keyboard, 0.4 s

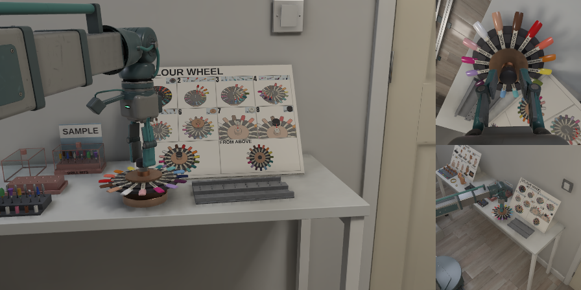R -162 229 793, 0 100 0, -68 0 73, 37. Base. Camera 323, 0 25 97, 100 1 0

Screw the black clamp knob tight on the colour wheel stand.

> q2 x20
